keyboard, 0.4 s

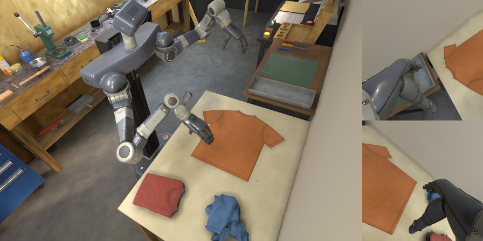R 12 857 650, 8 99 -8, 86 -11 -50, 96, tips 15 -12 123, 21 106 124, 4 106 125, -13 107 122, -28 104 102. L 221 671 1087, 0 100 0, -86 0 52, 96, tips 15 12 123, 21 -106 124, 4 -106 125, -12 -107 122, -28 -104 102. Base. Camera 1859, -8 75 66, 99 10 0

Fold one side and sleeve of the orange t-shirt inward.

R> a22 f27 w9 i4 e1 j4
